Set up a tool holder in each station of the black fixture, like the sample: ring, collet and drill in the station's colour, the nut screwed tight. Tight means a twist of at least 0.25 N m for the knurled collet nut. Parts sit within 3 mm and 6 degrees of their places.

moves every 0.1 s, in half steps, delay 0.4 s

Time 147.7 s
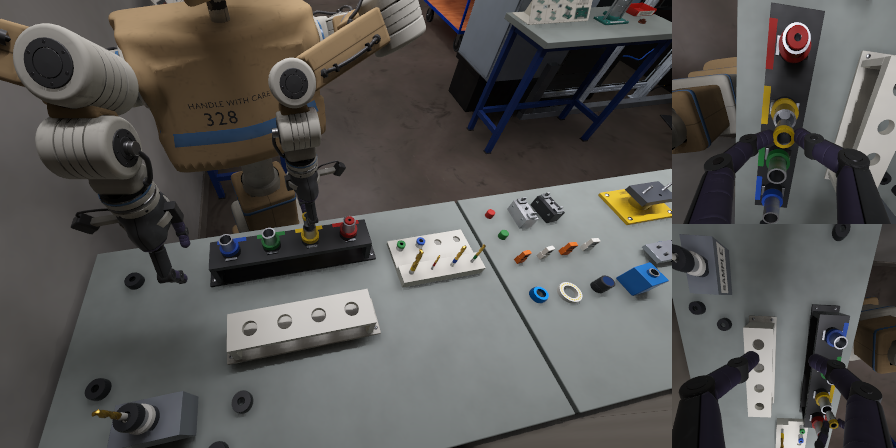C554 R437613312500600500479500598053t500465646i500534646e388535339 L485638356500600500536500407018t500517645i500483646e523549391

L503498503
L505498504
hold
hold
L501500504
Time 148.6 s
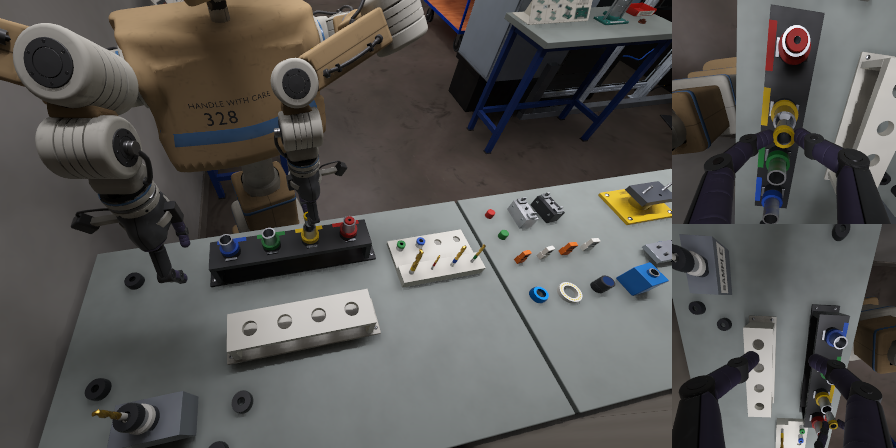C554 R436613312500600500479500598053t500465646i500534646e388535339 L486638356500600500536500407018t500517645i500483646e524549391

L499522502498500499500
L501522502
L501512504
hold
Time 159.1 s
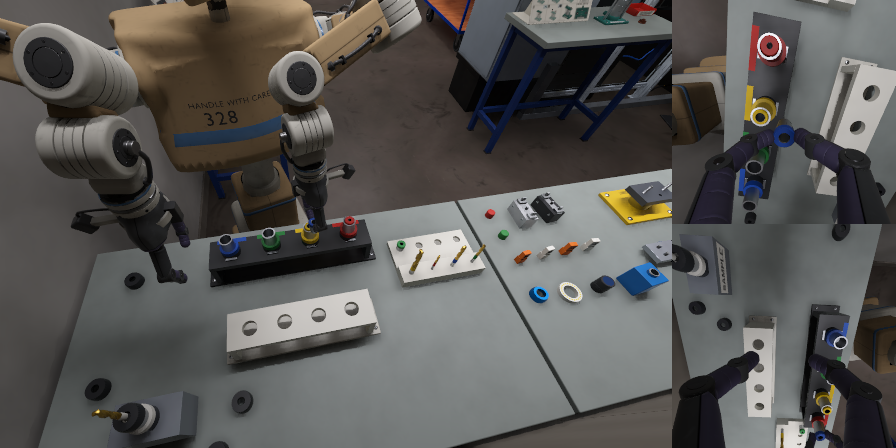C554 R436613312500600500480500598053t500465646i500534646e388535339 L490633347500600500540500408017t500518645i500484646e520547391

B492504441
B491505432
B490505428
B490505424
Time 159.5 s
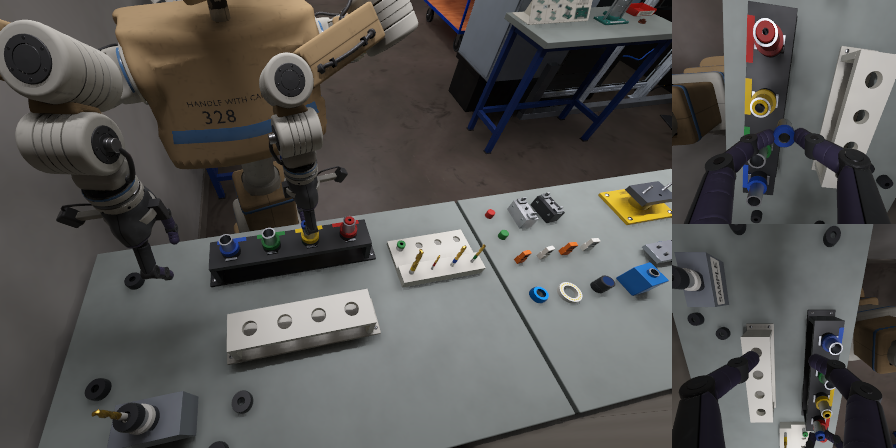C554 R427613314500600500488500599053t500465646i500534646e379535347 L483632345500600500532500405017t500518645i500484646e516547385

B490506423
B490506425
B490505431
B492504439
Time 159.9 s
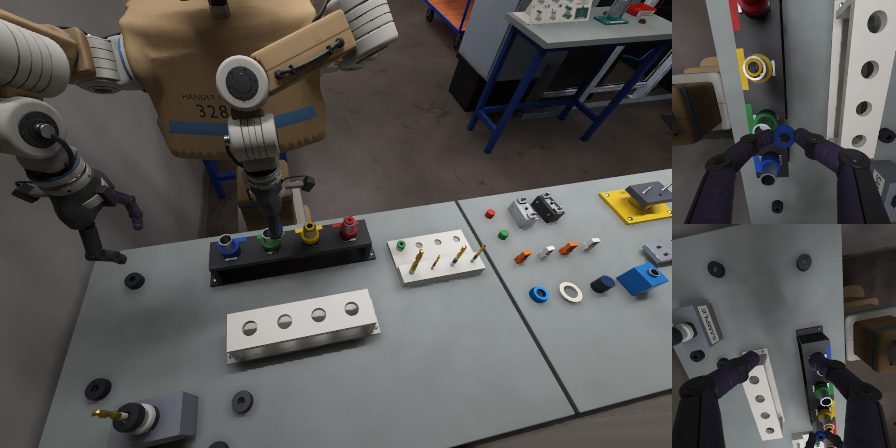C554 R404613324500600500508500600053t500465646i500534646e363535366 L465633342500600500513500401017t500518645i500484646e505547375

B493503449
B494503459
B496502472
B499501486
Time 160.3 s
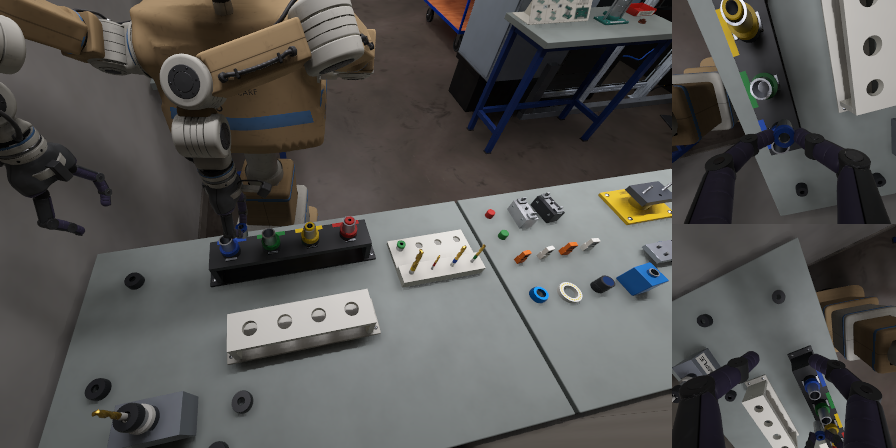C554 R383613339500600500529500596053t500465646i500534646e353535387 L447632344500600500491500400017t500518645i500484646e493547367

hold
hold
hold
hold
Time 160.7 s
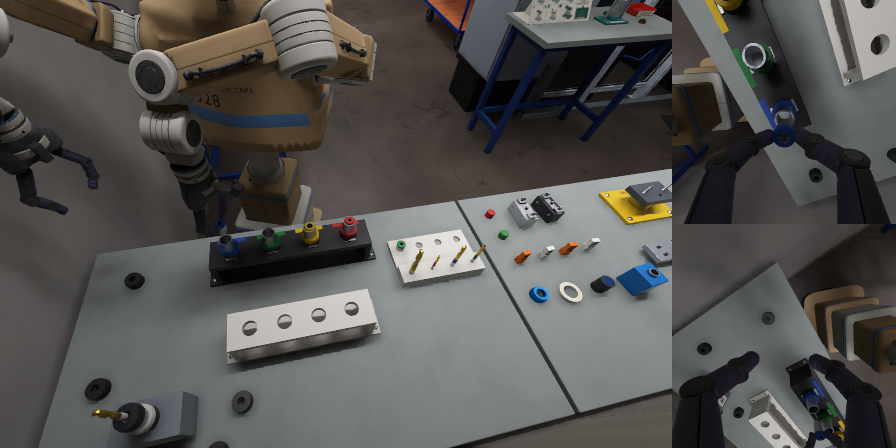C554 R374613348500600500539500592053t500465646i500534646e350535397 L437632346500600500480500402017t500518645i500484646e488547364

L503506505
L500516506
L501520504499500502500
L503520505
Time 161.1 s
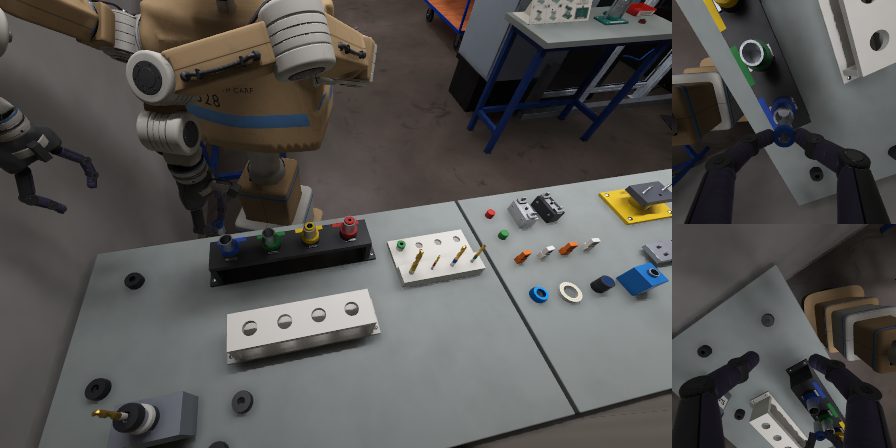C554 R374613347500600500540500592053t500465646i500534646e350535397 L437633345500600500480500402017t500518645i500484646e488547364

L503512503
hold
hold
hold
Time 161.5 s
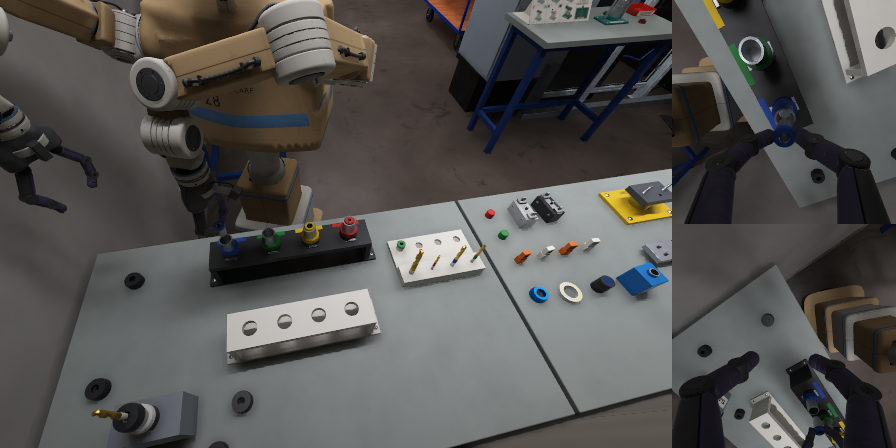C554 R374613347500600500539500592053t500465646i500534646e350535397 L437636346500600500480500402017t500518645i500484646e488550362

L501508502501500498500
L500518500
L500524500499500498500
L501524502
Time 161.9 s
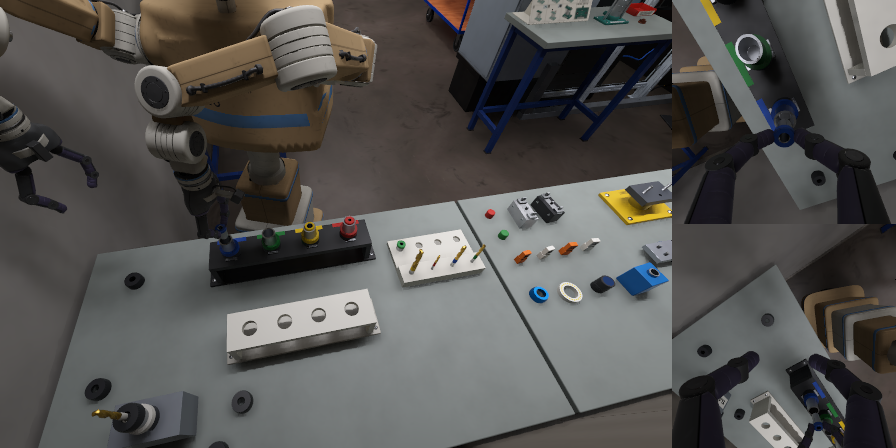C554 R374613347500600500539500592053t500465646i500534646e350535397 L437638346499600500480500402017t500518645i500484646e488550362

L501524504
L501522502
L503512503
L503502503
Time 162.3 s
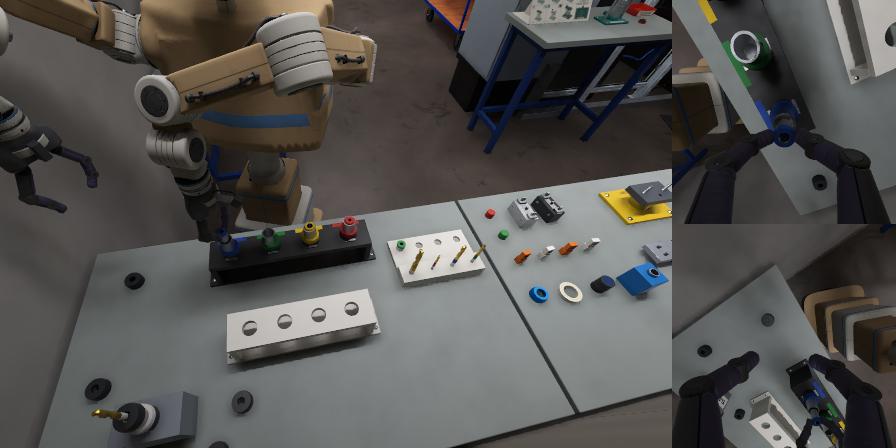C554 R374613347500600500539500592053t500465646i500534646e350535397 L437642346501600500480500402017t500518645i500484646e486553361

hold
hold
Lt500492497i500511496
Lt500501500i500501500
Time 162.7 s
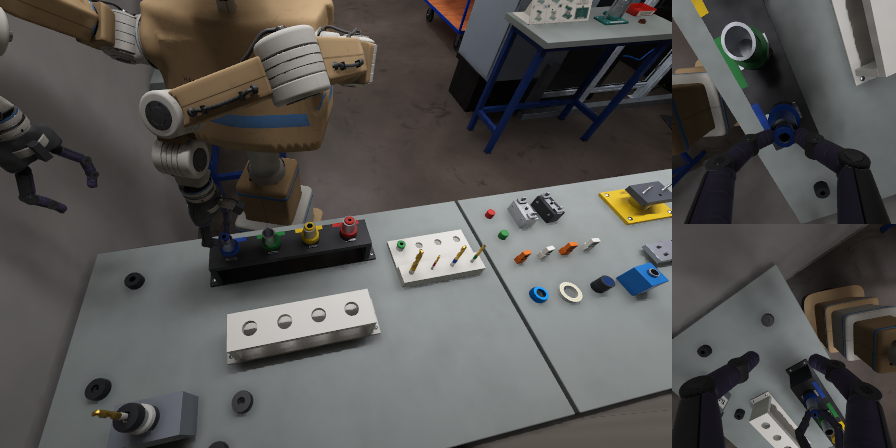C554 R374613347500600500539500592053t500465646i500534646e350535397 L437646346501600500480500402017t500518645i500484646e485555361

Lt500502500i500498500
Lt500504500i500496500
Lt500505500i500492500
Li500493500
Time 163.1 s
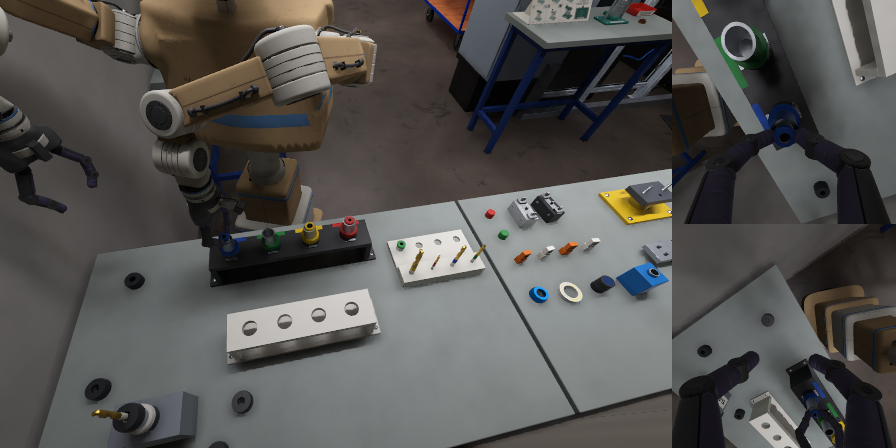C554 R374613347500600500539500592053t500465646i500534646e350535397 L437646346501600500480500402019t500519645i500484646e485555361

hold
Li500498500
hold
hold
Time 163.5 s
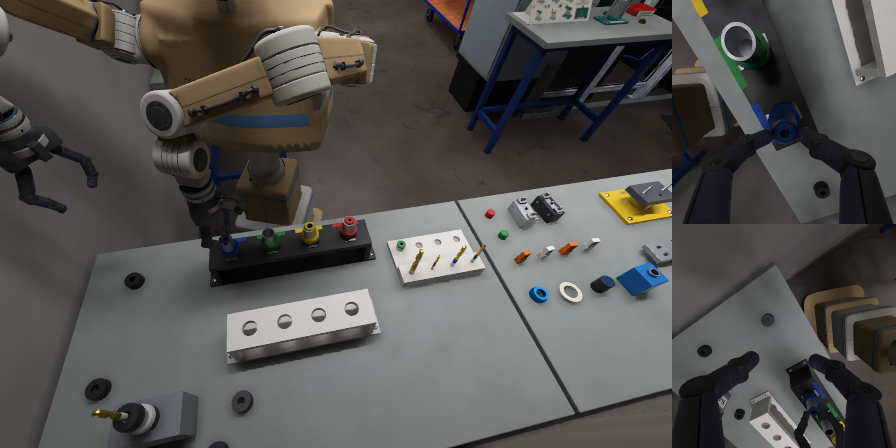C554 R374613347500600500539500592053t500465646i500534646e350535397 L437646346501600499480500402028t500523646i500479646e485556361

L504480501t500501500i500499500
L510460503
L532444503
L560438502
L584450505502500501500
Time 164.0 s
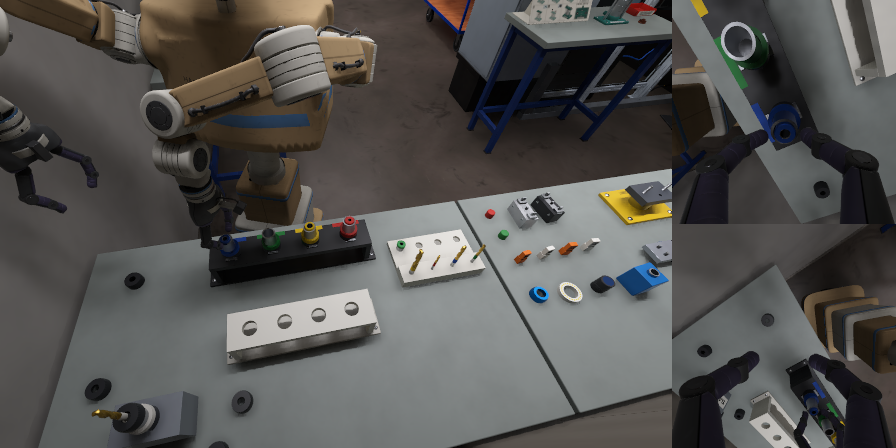C554 R374613347500600500539500592053t500465646i500534646e350535397 L437645346501600499480500402033t500525646i500475646e486555361

L600468505
L608484508e598484499
L607494510e598490505
L607502511e596500506
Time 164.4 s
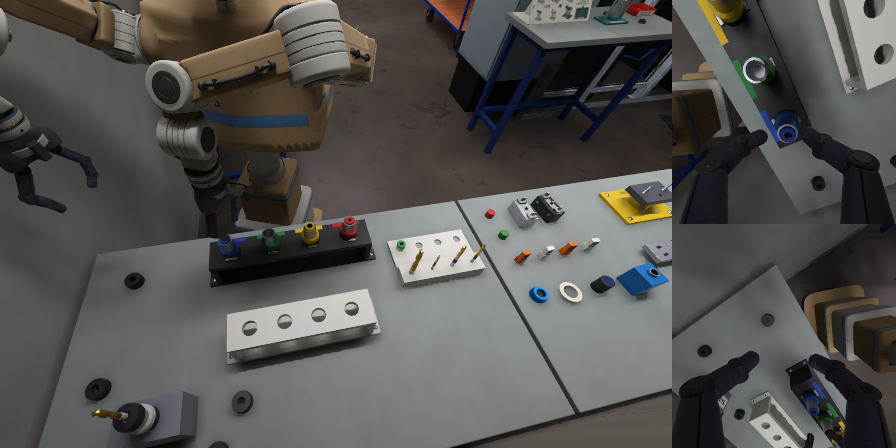C554 R374613347500600500539500592053t500465646i500534646e350535397 L445634346501600499480499402035t500526646i500475646e493549361

L609508512e597506511
L609510512
L608514516
L605516517
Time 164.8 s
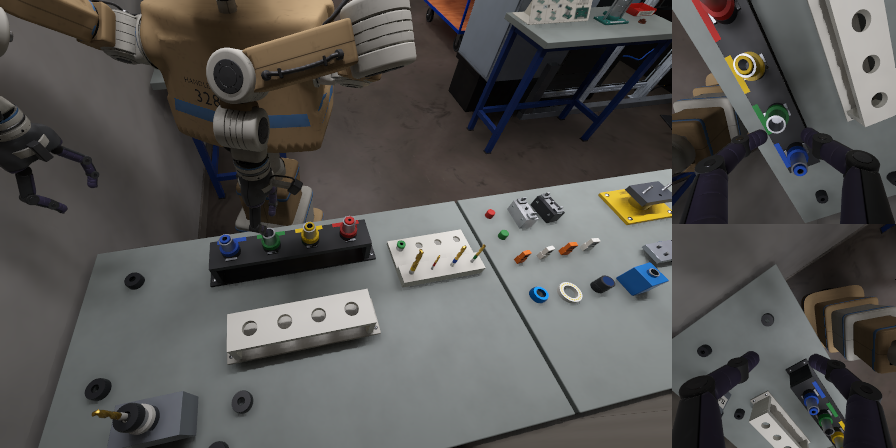C554 R374613347500600500539500592053t500465646i500534646e350535397 L471632347500600500480500402035t500526646i500475646e520545362

L603516517
L603520519
L602522521
L600524522e579536551
